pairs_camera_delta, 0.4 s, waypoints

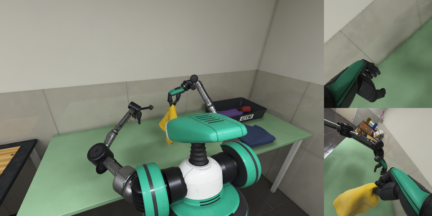R 69 -17 1007, -14 89 44, -99 -13 -7, 0, tips 15 42 124, 22 55 127, 4 43 122, -12 47 121, -27 49 109. L -169 90 1119, 0 80 60, 17 59 -79, 43, tips 15 -18 124, 21 -76 126, 4 -76 125, -13 -77 121, -28 -79 110. Base. Camera 774, 1 -89 -45

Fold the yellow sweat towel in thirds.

R: position x=+0 y=+0 z=+0 thumb thumb_x=+6 thumb_y=+37 thumb_z=-21 index index_x=-4 index_y=-26 index_z=-12 middle middle_x=+1 middle_y=-4 middle_z=-2 | L: position x=+24 y=-6 z=-7 rotation rx=+0.1 ry=+11.2 rz=-9.1 grip=+47 thumb thumb_x=+0 thumb_y=+25 thumb_z=+0 index index_x=+0 index_y=-23 index_z=+0 middle middle_x=+0 middle_y=-24 middle_z=+0 ring ring_x=+0 ring_y=-22 ring_z=+0 little little_x=+0 little_y=-19 little_z=-4
